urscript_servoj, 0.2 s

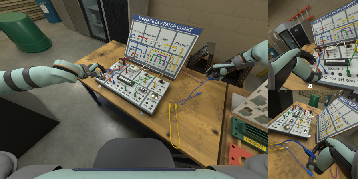R joints 45 83 -37 77 144 -93 4, 464 -435 190, -37 19 -91, 81 54 -22, 3, tips 15 26 91, 16 47 92, 6 37 53. L joints 63 78 -60 131 59 -65 110, 481 174 208, 17 -35 -92, -98 -6 -16, 36, tips 13 -15 104, 20 -64 105, 6 -64 105. Torso joints 274. Base. Head 0 49. Camera 119 -1 572, 58 0 -81, 0 -100 0
servoj([0.7935, 1.4568, -0.6452, 1.3452, 2.5141, -1.6151, 0.0704]) # right
rq_move(245) # right
set_thumb([0.015, 0.026, 0.091]) # right
set_index([0.016, 0.047, 0.092]) # right
set_middle([0.006, 0.037, 0.053]) # right
servoj([1.1065, 1.3562, -1.0545, 2.2831, 1.0307, -1.1357, 1.9246]) # left
rq_move(140) # left
set_thumb([0.013, -0.015, 0.104]) # left
set_index([0.020, -0.064, 0.105]) # left
set_middle([0.006, -0.064, 0.105]) # left
set_torso([0.274])
set_base([0.000, 0.000, 0.0000])
set_head([-0.0003, 0.8513])

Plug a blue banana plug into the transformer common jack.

servoj([0.8647, 1.4909, -0.6626, 1.3782, 2.6044, -1.6454, 0.2842]) # right
rq_move(255) # right
set_thumb([0.016, 0.034, 0.087]) # right
set_index([0.017, 0.042, 0.089]) # right
servoj([1.1063, 1.3565, -1.0544, 2.2829, 1.0307, -1.1348, 1.9240]) # left
rq_move(141) # left
set_thumb([0.012, -0.015, 0.104]) # left
set_base([0.000, 0.000, 0.0004])
set_head([0.0012, 0.8494])
